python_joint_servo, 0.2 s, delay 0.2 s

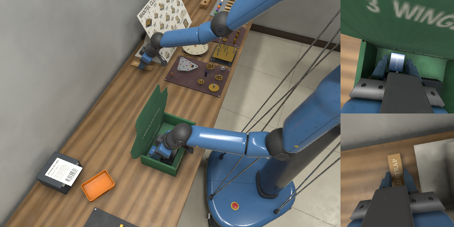R joints 16 32 35 -6 -39 5, 659 -394 838, 43 -19 -88, -31 -95 5, 35. L joints -11 1 81 4 -54 -9, 529 116 843, 45 -15 -88, -31 -95 0, 52. Torso joints 817. Base. Camera 445 617 1806, 3 -59 -81, -100 -7 1
right.servo_j([0.276, 0.559, 0.612, -0.102, -0.688, 0.092])
right.gripper.move(0.035)
left.servo_j([-0.190, 0.024, 1.412, 0.072, -0.951, -0.158])
left.gripper.move(0.052)
torso.move(0.817)
base.move(0.000, 0.000, 0.000)

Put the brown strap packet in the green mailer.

right.servo_j([0.265, 0.471, 0.867, -0.092, -0.853, 0.082])
right.gripper.move(0.034)
left.servo_j([-0.189, 0.002, 1.539, 0.068, -1.054, -0.151])
